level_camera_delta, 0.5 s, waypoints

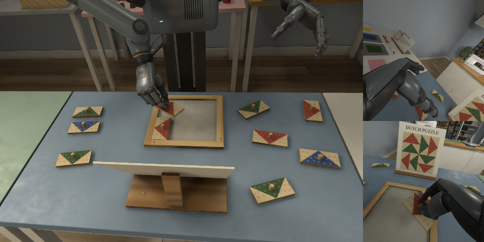R -94 540 652, 45 89 -7, -29 7 -96, 0, tips 16 36 124, 25 59 125, 6 44 68, -13 41 61. L 285 350 645, -49 46 -74, -86 -9 51, 96, tips 17 13 122, 29 -106 124, 6 -107 125, -18 -107 121. Camera 620, -5 69 72, 100 7 0

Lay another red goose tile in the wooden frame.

R516506544500447500500t501505499i499495498m500500500r500500500 L500500500
